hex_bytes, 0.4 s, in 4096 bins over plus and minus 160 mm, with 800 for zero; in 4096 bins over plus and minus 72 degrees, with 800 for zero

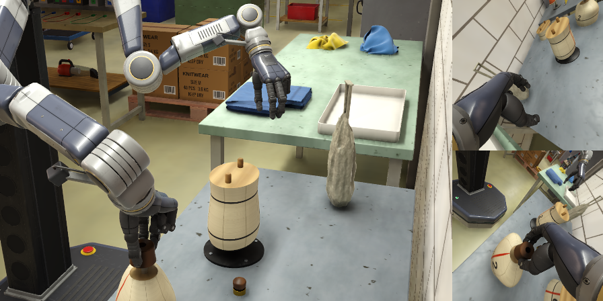R -135 507 780, 0 100 0, 21 0 98, 35, tips 15 20 124, 24 71 125, 6 70 125, -10 43 56, -22 42 51. L 103 449 1321, 4 100 -7, -42 9 90, 66, tips 15 -6 124, 24 -87 126, 6 -87 125, -10 -40 66, -21 -39 60. Base. Camera 659, 0 39 92, 100 0 0

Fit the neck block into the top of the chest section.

7FA7FA907800800800CA88008008008008008008008008008008008008008008008008008008008008004EF800800800800800800800800800800800800800800800800800800
